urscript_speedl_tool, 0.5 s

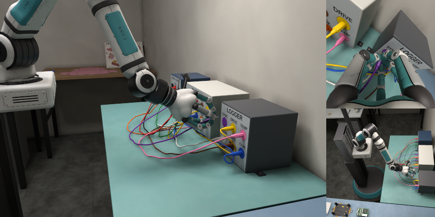R 149 273 787, 84 50 23, 10 27 -96, 7, tips 0 -10 143, 11 -4 143, 5 8 142, -7 13 144, -12 -7 144. Base. Camera 393, 0 29 96, 100 1 0

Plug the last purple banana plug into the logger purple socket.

speedl(in_tool([0.012, 0.020, 0.011, -0.10, -0.32, 0.00]), a=5)
rq_move(249)
set_thumb([0.000, 0.000, 0.000])
set_index([0.000, 0.000, 0.000])
set_middle([0.000, 0.000, 0.000])
set_ring([0.000, 0.000, 0.000])
set_little([0.000, 0.000, 0.000])
set_base([0.000, 0.000, 0.000])
